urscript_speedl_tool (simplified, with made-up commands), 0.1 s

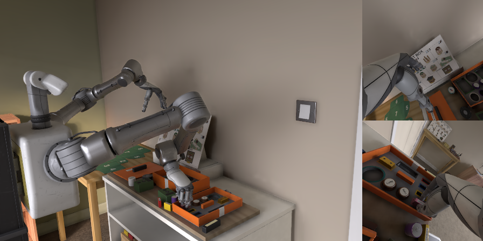R -10 609 1193, -2 100 4, 60 5 -80, 4, tips 16 36 134, 17 62 135, 7 49 68, -12 47 60. L -146 276 1597, 0 100 0, -79 0 -61, 104, tips 9 10 133, 25 -112 135, 6 -113 135, -11 -113 131. Base. Camera 665, -1 21 98, 100 4 0

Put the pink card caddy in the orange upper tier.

right: speedl(in_tool([0.001, 0.002, -0.005, 0.00, 0.00, 0.00]), a=5)
right: rq_move(238)
right: set_thumb([-0.001, -0.018, -0.001])
right: set_index([0.000, 0.011, 0.000])
right: set_middle([0.000, 0.000, 0.000])
right: set_ring([0.000, 0.000, 0.000])
left: speedl(in_tool([0.000, 0.000, 0.000, 0.00, 0.00, 0.00]), a=5)
left: rq_move(0)
left: set_thumb([0.000, 0.000, 0.000])
left: set_index([0.000, 0.000, 0.000])
left: set_middle([0.000, 0.000, 0.000])
left: set_ring([0.000, 0.000, 0.000])
set_base([0.000, 0.000, 0.00])
